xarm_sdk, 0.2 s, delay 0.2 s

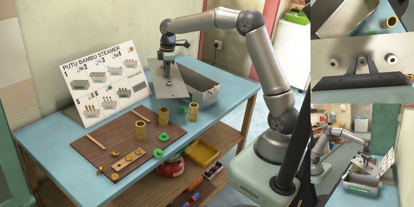R 598 50 187, 0 0 -100, -79 61 0, 31. Camera -256 1012 896, 57 -59 -57, -71 -70 2
arm.set_servo_cartesian([597.9, 50.1, 187.3, -180.0, 0.0, -127.4])
arm.set_gripper_position(237)

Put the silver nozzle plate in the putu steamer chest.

arm.set_servo_cartesian([597.1, 3.4, 183.2, -180.0, 0.0, -113.8])
arm.set_gripper_position(158)
